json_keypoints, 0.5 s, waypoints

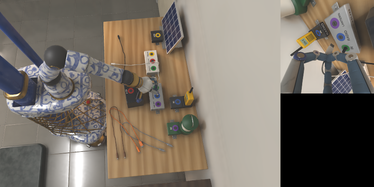R 635 -101 939, 65 1 -76, -39 86 -32, 0, tips 0 -10 132, 4 2 131, -7 7 133. Base. Camera 519 -564 2034, 2 38 -93, 100 -10 -2
{"arm": {"points": [557.0, -101.8, 1030.0, 639.1, -109.4, 942.2, 631.3, -91.9, 935.7], "thumb": [0.0, -9.5, 132.2], "index": [4.1, 2.0, 131.4], "middle": [-7.4, 6.9, 133.1]}, "base": [0.0, 0.0, 0.000]}

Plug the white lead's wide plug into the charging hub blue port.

{"arm": {"points": [561.6, -108.9, 988.9, 644.7, -115.7, 902.1, 637.2, -98.3, 895.8], "thumb": [0.0, -4.5, 129.3], "index": [-0.9, -1.0, 127.5], "middle": [-1.4, 1.0, 128.1]}}
